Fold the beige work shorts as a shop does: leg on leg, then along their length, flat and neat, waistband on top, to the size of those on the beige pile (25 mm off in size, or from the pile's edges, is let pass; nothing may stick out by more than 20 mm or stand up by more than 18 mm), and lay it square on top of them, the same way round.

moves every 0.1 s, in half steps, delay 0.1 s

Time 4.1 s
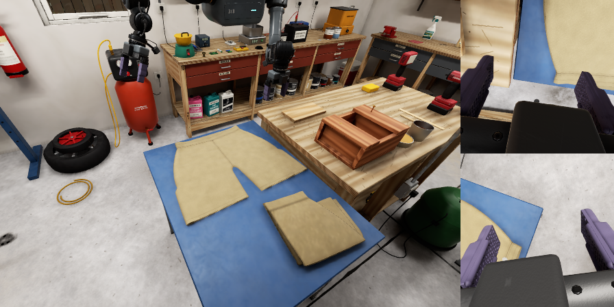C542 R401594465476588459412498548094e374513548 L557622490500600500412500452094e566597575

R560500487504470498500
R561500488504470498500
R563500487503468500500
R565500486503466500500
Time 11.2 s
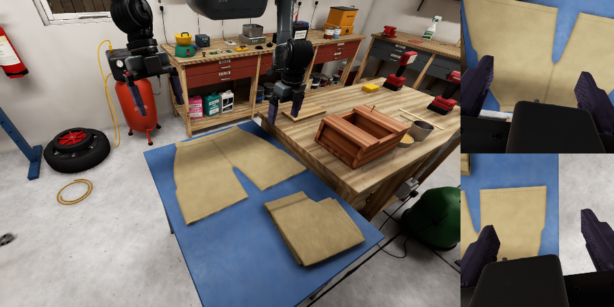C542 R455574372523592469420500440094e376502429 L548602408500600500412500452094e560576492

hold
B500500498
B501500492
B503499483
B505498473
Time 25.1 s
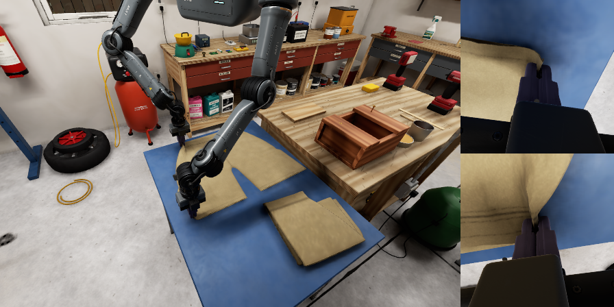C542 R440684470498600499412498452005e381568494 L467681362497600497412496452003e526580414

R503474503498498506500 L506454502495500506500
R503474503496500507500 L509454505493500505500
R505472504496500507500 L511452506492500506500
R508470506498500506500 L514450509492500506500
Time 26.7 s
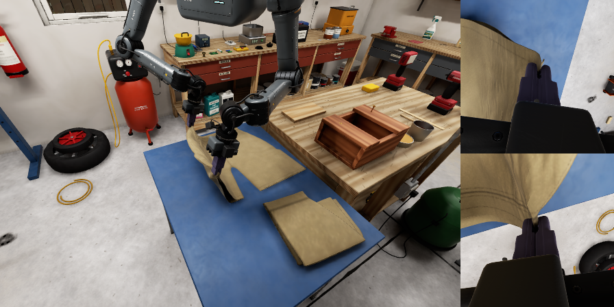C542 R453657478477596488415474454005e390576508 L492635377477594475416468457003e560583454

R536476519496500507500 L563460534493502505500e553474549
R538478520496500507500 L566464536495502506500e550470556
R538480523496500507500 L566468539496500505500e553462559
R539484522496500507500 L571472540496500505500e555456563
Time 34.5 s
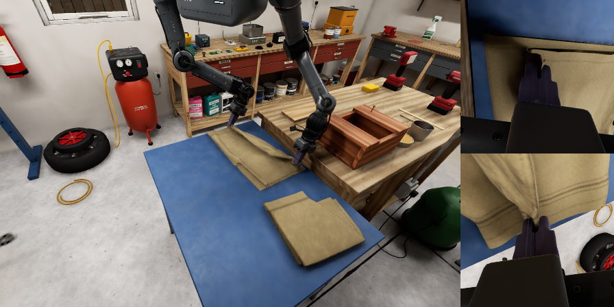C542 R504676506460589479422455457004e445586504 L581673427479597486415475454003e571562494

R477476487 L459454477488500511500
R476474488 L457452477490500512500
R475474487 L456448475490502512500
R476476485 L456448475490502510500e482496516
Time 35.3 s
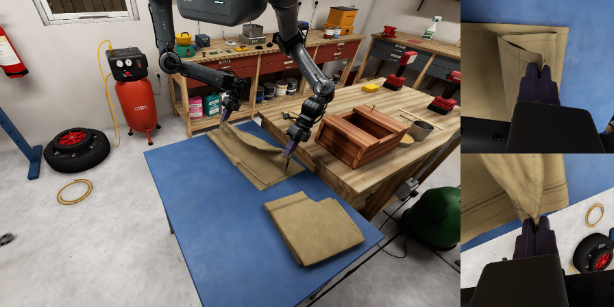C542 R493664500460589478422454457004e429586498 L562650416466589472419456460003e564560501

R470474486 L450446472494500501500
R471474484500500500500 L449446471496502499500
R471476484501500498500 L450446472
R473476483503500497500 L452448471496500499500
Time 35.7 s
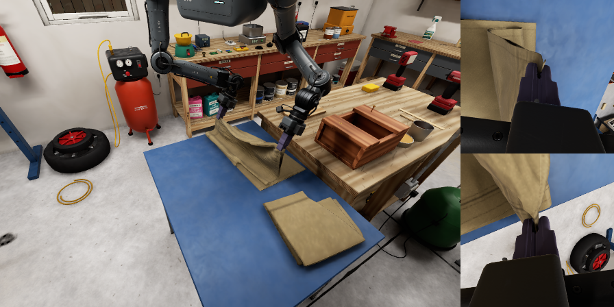C542 R487659497460589478422455457004e421585496 L551638410465589469419455462003e562560502

R471478484503500497500 L452452471
R470482486503502497500 L450460472
R473484486501500496500 L453466472
R474486484501500496500 L452474474501500498500
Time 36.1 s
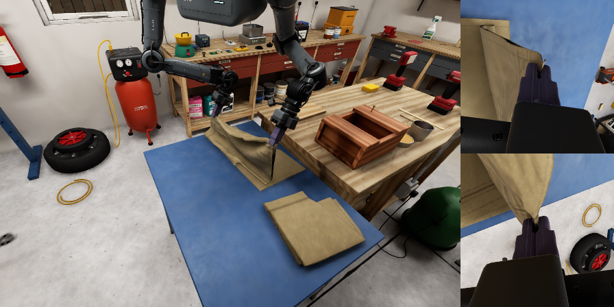C542 R481654493463591480421458456004e412583495 L540628404466588468419455462003e562562500

R475490487503500497500 L452478474501500496500e493528471
R476492485503500497500 L455482473501500496500e495528468
R477492487503500497500 L458486476e516518464
R479494488503500497500 L462488477503500497500e535512461
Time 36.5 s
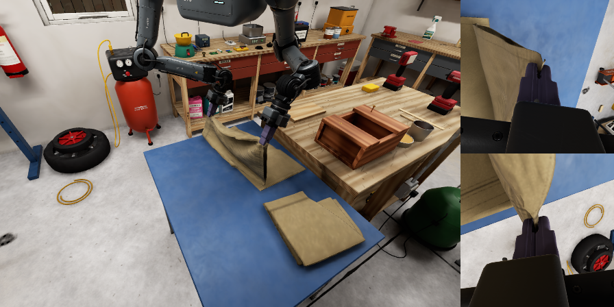C542 R475652490466592482419461455004e405581496 L530623398468589468418457462003e563567493

R483494489501500496500 L470492480e526514462
R489496494 L480494489501500498500
hold
R502500501
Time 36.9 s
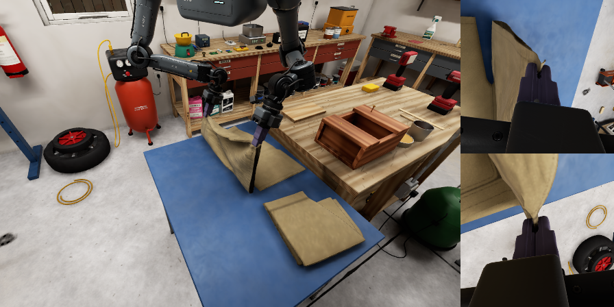C542 R472651488468593482419463455004e401580496 L524622395470590470417459461003e566570487

L501500498
hold
R502502501 L504502501
R508502506500500503500 L514504509497500503500
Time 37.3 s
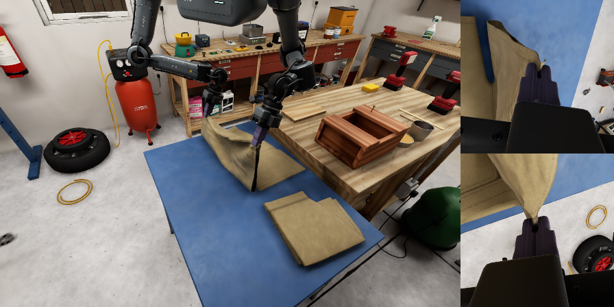C542 R472651488468593482419463455004e402580496 L524622395470590470417459461003e566569487

R514504509499500504500 L524506515495500506500
R518506512498500506500 L532510518495500506500
R518508512498500506500 L534512518496500507500
R520508511496500505500 L538514520496502507500
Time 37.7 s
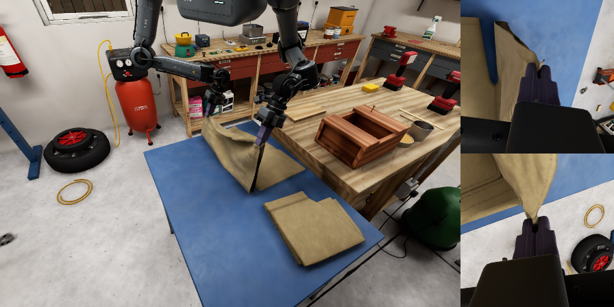C542 R475652490465592481420460456004e407582495 L530624398466588467419455462003e565564495

R520508511496500505500 L539516522495502509500
R523508513498500506500 L539520522495500506500
R523510513498500506500 L540524520495500506500
R521514512498500506500 L542528521498502506500
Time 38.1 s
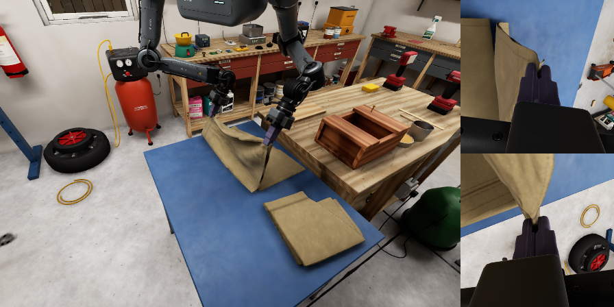C542 R480654493461590479422456457004e415584495 L538628403461585465421450465003e565559501

R524514512497500503500 L542530521498500506500
R524516512497500503500 L541536523498500506500
R521518512497500503500 L541542523499500507500
R523520513499500504500 L541544523501500506500
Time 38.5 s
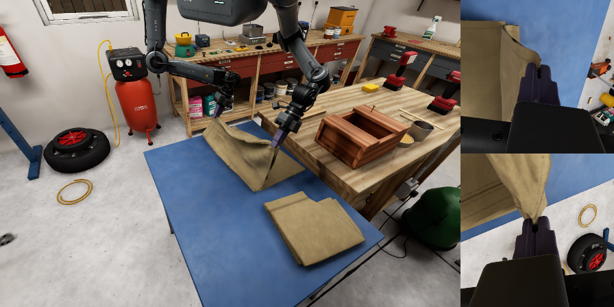C542 R485658495458588477423452458004e422585495 L547635408457583464424445466003e566557503

R524520512 L541546523502502504500
R523520513499500502500 L541546523502502504500
R523520513 L540546520
R523520513 L541546523503498500500
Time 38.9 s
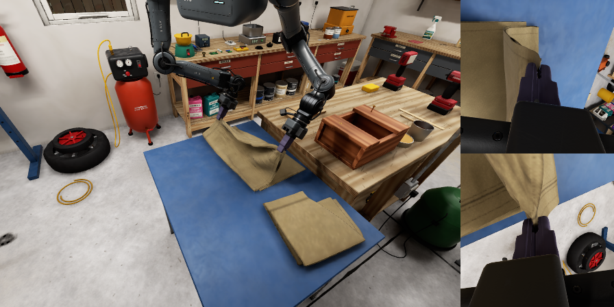C542 R490662498456587476424450458004e430586497 L556645412453581465425443466003e570557500

R524522515501500498500 L541546523505498497500
R523522513 L539546522508500494500
R523522513501500498500 L538546520509500492500
R523524513503500497500 L538546520510498490500
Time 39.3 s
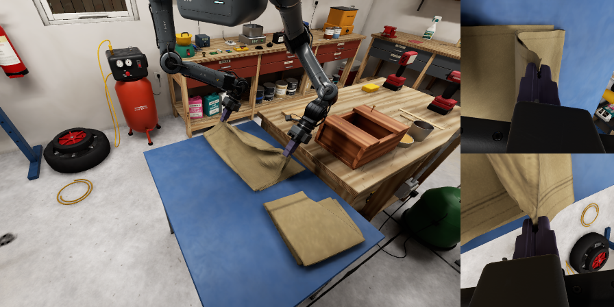C542 R495667501457587477424451458004e436586500 L565656417456584468424446463003e573558497

R523524513 L536546522510498490500
R521522512501500496500 L535544521510500490500
R521520512501500496500 L533544519510500488500
R520520511503500497500 L530544517511498486500
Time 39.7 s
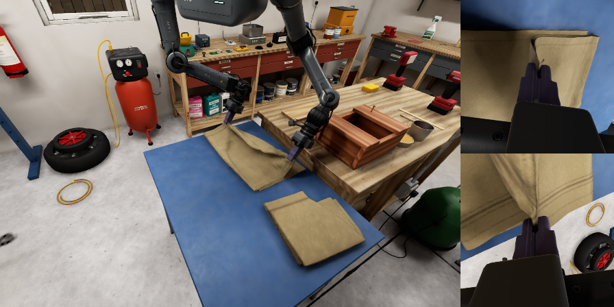C542 R500672504459589478422454457004e441586503 L573666422463589475421455459003e575560494

R518520510503500497500 L527542514511498486500
R518520510501500496500 L527538514511500486500
R515520510501500496500 L525536513511500486500
R515518510504500495500 L522534511511500486500
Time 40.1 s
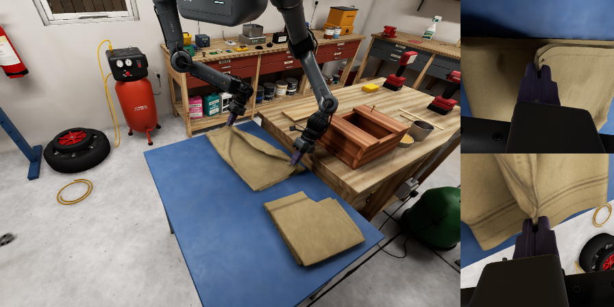C542 R503677506462590479421456457004e446586505 L579675425472594482417467455003e576562490

R512516507504500495500 L520532511511500486500
R511514506 L518528510509500486500
R511512506501500498500 L514524509507500488500
L507512504505500494500
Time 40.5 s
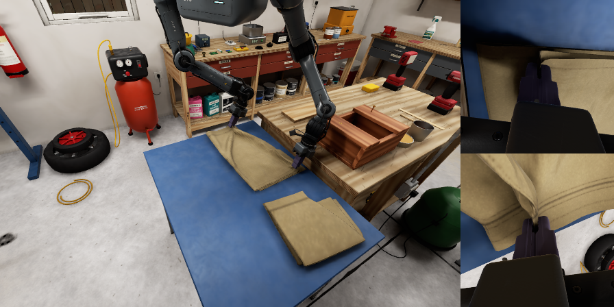C542 R506680508464591481420459456004e449585507 L583682428481598489414479453003e576564487

R500500500501500498500
L502500501
hold
hold
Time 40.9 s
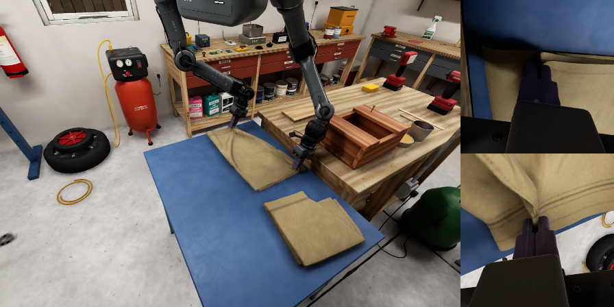C542 R507681508465592481420460456004e448585507 L584683428483598491414481453003e576564487

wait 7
R502500501 L503498500
R503498503 L506496502501500498500
R505496504 L509496502
R505496504 L510496503500500497500
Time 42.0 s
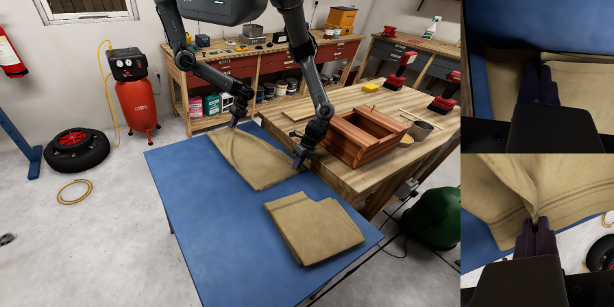C542 R507680508465592481420460456004e449585507 L584682428483598491414481453003e576564487

R503496503501500498500 L510496503501500496500
R505498504 L510496503503500497500
R503500503500500497500 L509498502503500497500
R505500504501500496500 L510500503502500494500
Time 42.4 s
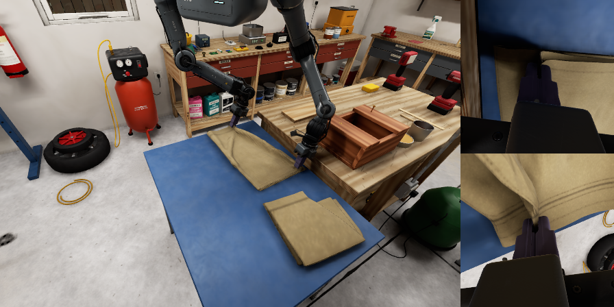C542 R508680509465592482420461455004e448585507 L586681429485599492414483453003e577563488

R502500504 L508502506502500494500
R502502504503500497500 L506504505502500494500
R505502504 L509504502502500494500
R503502503503500497500 L506504502
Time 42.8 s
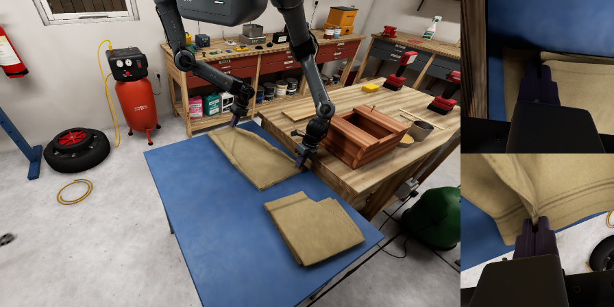C542 R508680509468593483419464455004e447585507 L588682430489599494413488452003e577563488

L504502501501500498500
hold
hold
L500500500
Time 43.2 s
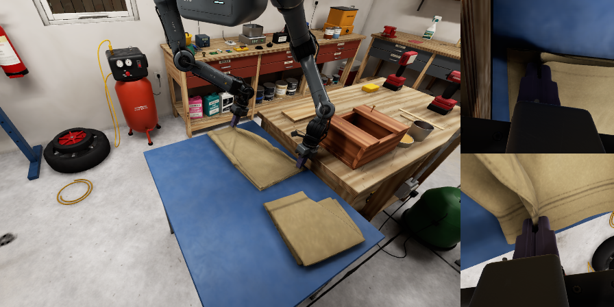C542 R509680509469594483418465455004e447585507 L589682430490599495413489452003e577563488

hold
hold
hold
hold
R500500500500500500525 L500500500500500500522
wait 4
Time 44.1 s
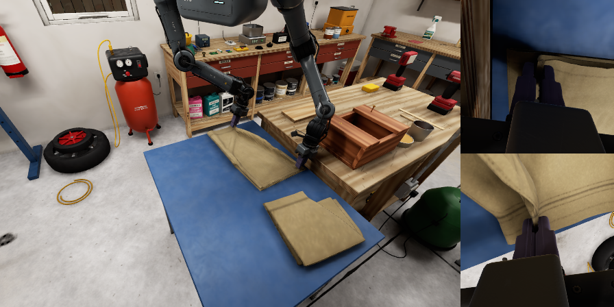C542 R509680509469594483418465455017e447585507 L589682430490599495413489452024e577563488

hold
hold
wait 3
R503496503 L500496500
R506486505 L502488501
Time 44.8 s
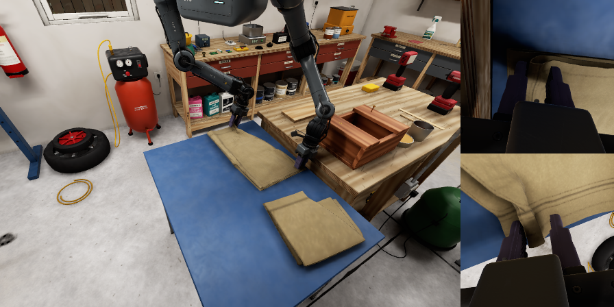C542 R509680510469594483418465455029e447585507 L589682430490599495413489452025e577563488

R509478505501500498500 L502478501
R509474505 L502474501
R506470502503500497500 L500470500501500498500
R503466500502498494500 L499468502501502498500e496490517
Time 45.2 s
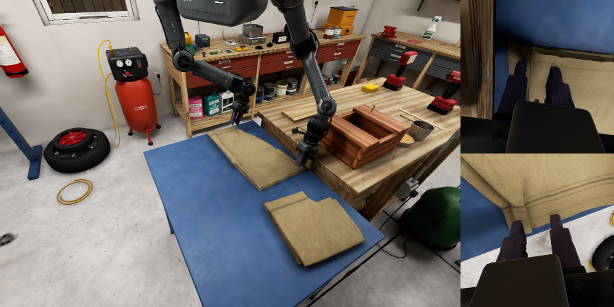C542 R511674511471594484418467454029e445586507 L589676430491599495413490452025e577561491

R498462493502496494500 L493464502501506498500
R499458492505492491500 L489460504503510497500
R500460490506490489500 L489460504501512496500
R499464486506488489500 L486462507500514497500
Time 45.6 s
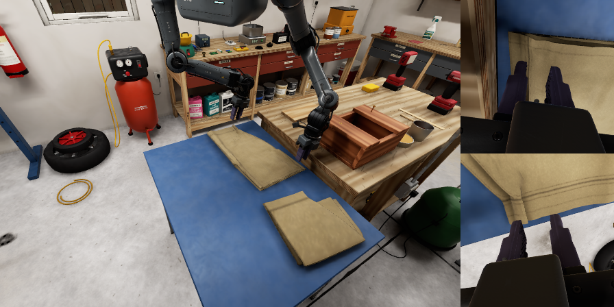C542 R511665509478597486418474449029e437587505 L587668431493600497410492458025e577557495

R496470483506486492500 L484466507501518498500
R492472475506484492500 L481468508503520497500
R487474469506482492504 L475470508501522498504e496484517
R479478462506482492500 L470474512501526498500e481494520
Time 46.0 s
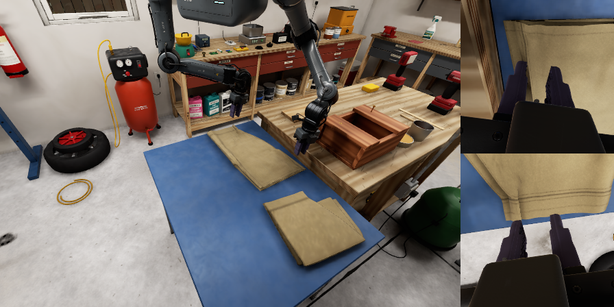C542 R509659504486598489424482438029e428587504 L583661433494600499404494472025e578553499

R476480457505480494508 L468476510501528498509e472500521
R473480454505478494500 L468476510500530500500e471500523
R474482453505478494505 L470476512498530499504e467500522
R476486454507478495500 L469480513500530497500e464502522
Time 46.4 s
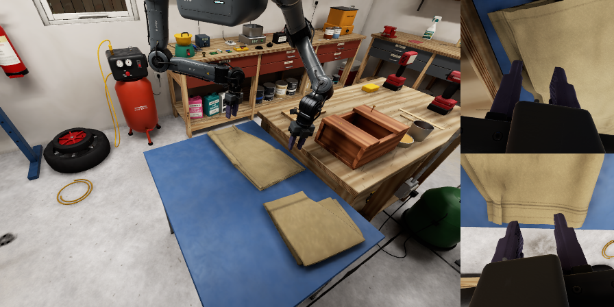C542 R503654494492599491434488426042e419586506 L576655435495600500400495494038e571553504

R477488455507478495504 L467484512500530497505e470498517
R477492458505480497500 L471486510501528498500e486492514
R480494461504480498504 L473486511501526498505
R482494462503480497500 L473486511498526499500
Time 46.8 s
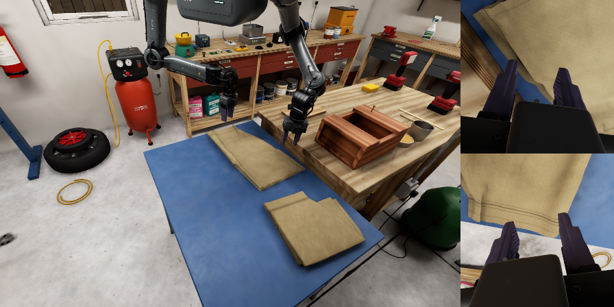C542 R499652485496600495446494416050e415585512 L569652438497600501401497515048e567551507

R482492465504482495504 L473488511498526499505
R482494465504482498500 L474490510500524497500
R484496466504482498505 L475492508500522497505
R485496467504484498500 L477492509500522500500
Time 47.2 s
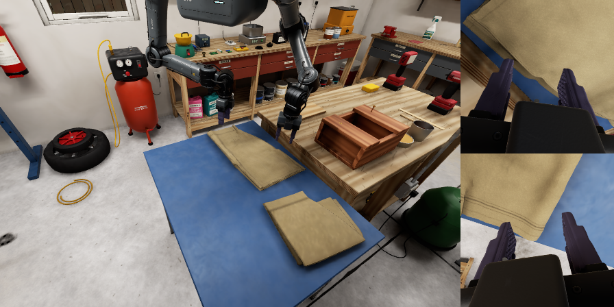C542 R495651477499600498459498409059e416586518 L564649440499600501406499534058e567547510

R486498473503486500504 L477494509500520500505
R489498473503486500500 L481496508498518499500
R487498474503488500504 L482496506498518499505
R489500478500490500500 L484496507500516500500
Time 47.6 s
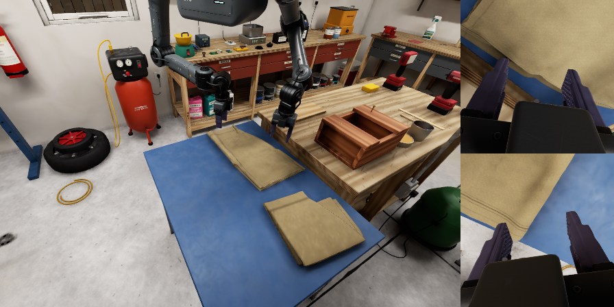C542 R492651471500600501469501405067e420586521 L559648442499600500412499547068e567544512

R494500485500492500500 L488498505500510500500
hold
L500500500500502500500
hold
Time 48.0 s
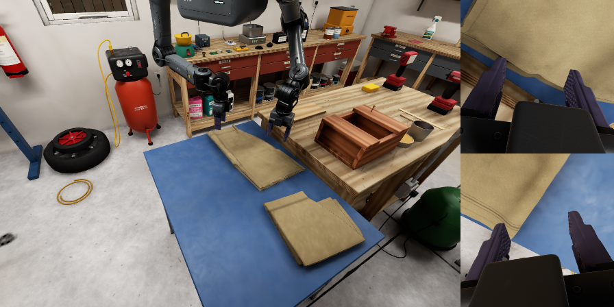C542 R491651469500600501472501404067e421586521 L557648442500600500414499552068e568543513

R498500499
hold
hold
L498500499
R498500499 L497500497 B499500501
